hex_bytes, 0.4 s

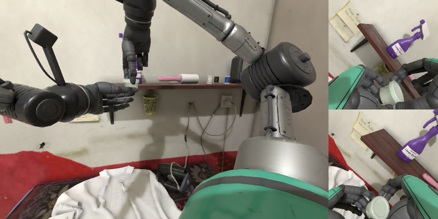R -95 8 392, 0 100 0, -34 0 94, 44, tips 15 16 124, 24 75 125, 6 75 126, -10 40 66, -21 39 60. L -100 41 383, 78 1 63, 62 -14 -77, 18, tips 14 -27 125, 22 -74 127, 5 -48 125, -12 -51 122, -27 -53 109. Camera 40, 0 25 97, 100 -1 0

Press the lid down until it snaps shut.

800800800800800800B838139157CF7EC7AC7E98007A47DB8018007D98087FC7E2800800800800800800F85800800800800800800800800800800800800800800800
